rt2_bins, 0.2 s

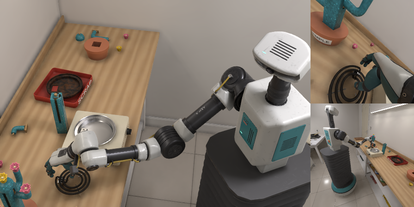R 693 -252 60, 3 -2 -100, 88 -48 4, 60, tips 14 9 124, 24 84 126, 6 84 125, -10 40 66, -21 39 59. Base. Camera 709 669 1282, -28 -66 -70, -93 37 3

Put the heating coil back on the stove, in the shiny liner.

0 128 128 118 128 128 128 94 128 128 128 128 128 128 128 128 128 128 128 128 128 128 128 128 128 128
